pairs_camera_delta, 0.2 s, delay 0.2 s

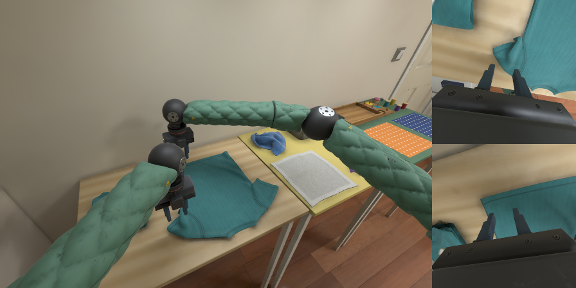R -144 53 839, 0 81 59, 90 -26 35, 38. L -117 208 608, 0 80 59, 90 -25 35, 39. Base. Camera 1464, 1 -80 -60

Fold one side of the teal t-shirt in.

R: position x=-33 y=+9 z=+6 rotation rx=+0.2 ry=-0.2 rz=+0.2 | L: position x=-8 y=+2 z=+4 rotation rx=+0.0 ry=+0.0 rz=+0.1 | base forward=+0 left=+0 turn_left=+0.0
